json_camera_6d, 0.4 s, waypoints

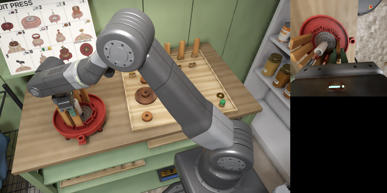R -294 63 850, 5 66 75, 25 72 -65, 11. Base. Camera 833, -5 -66 -75
{"arm": {"position": [-0.294, 0.063, 0.850], "rotation": [0.966, -0.221, 0.133, 0.254, 0.719, -0.647], "gripper": 0.011}, "base": [0.000, 0.000, 0.000]}

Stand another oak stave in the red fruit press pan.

{"arm": {"position": [-0.294, 0.060, 0.847], "rotation": [0.966, -0.223, 0.132, 0.254, 0.719, -0.647], "gripper": 0.023}, "base": [0.000, 0.000, 0.000]}
